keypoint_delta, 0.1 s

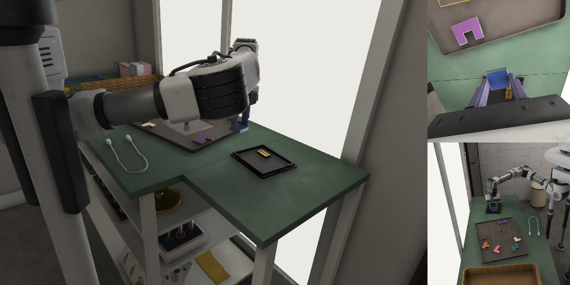R 91 319 802, 0 100 0, 69 0 73, 42. Base. Camera 403, 1 43 90, 100 -3 0

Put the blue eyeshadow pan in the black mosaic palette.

R509508460495500513502500486 B500500500
